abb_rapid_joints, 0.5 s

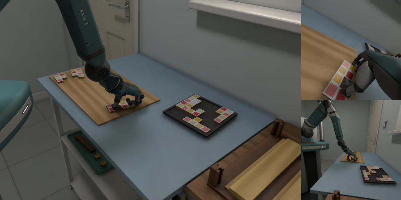R joints -44 37 128 -24 20, 392 356 10, -10 19 -98, 88 47 0, 34, tips 16 13 110, 15 81 111, 7 43 74. Torso joints 594. Base. Camera 505 -426 518, -3 86 -52, 100 5 2
MoveAbsJ [-44.0,37.4,128.1,-24.3,20.0], vmax, fine, tool0;
g_MoveTo 33.5;
Set_thumb [15.7,13.3,109.9];
Set_index [15.4,80.6,111.0];
Set_middle [6.6,43.1,73.8];
Set_torso [594.3];
Set_base [0.0,0.0,0.0];

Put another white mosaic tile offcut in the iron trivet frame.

MoveAbsJ [-43.9,37.6,128.3,-24.8,20.0], vmax, fine, tool0;
g_MoveTo 26.8;
Set_thumb [15.9,19.0,107.4];
Set_index [16.2,74.9,108.0];
Set_middle [6.6,43.1,71.9];
Set_base [-0.2,0.0,0.0];
